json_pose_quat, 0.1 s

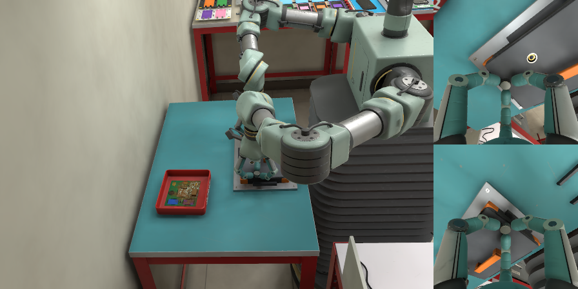R 411 14 34, 0 0 -100, -98 -21 0, 22, tips 0 -19 133, 17 9 132, -17 10 132. L 409 206 34, 0 0 -100, -8 -100 0, 23, tips 0 19 132, 16 -10 133, -17 -10 133. Base. Camera 403 1055 825, 10 -78 -62, -99 -6 -9
{"right": {"position": [0.411, 0.014, 0.034], "rotation": [0.002, 0.778, -0.628, 0.000], "gripper": 0.022, "thumb": [0.000, -0.019, 0.133], "index": [0.017, 0.009, 0.132], "middle": [-0.017, 0.010, 0.132]}, "left": {"position": [0.409, 0.206, 0.034], "rotation": [0.002, 0.999, -0.041, 0.000], "gripper": 0.023, "thumb": [0.000, 0.019, 0.132], "index": [0.016, -0.010, 0.133], "middle": [-0.017, -0.010, 0.133]}, "base": [0.000, 0.000, 0.000]}

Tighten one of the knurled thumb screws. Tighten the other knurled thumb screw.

{"right": {"position": [0.412, 0.014, 0.034], "rotation": [0.001, 0.818, -0.575, -0.003], "index": [0.016, 0.009, 0.132], "middle": [-0.016, 0.010, 0.132]}, "left": {"rotation": [0.002, 1.000, 0.026, 0.000], "index": [0.016, -0.010, 0.132]}}
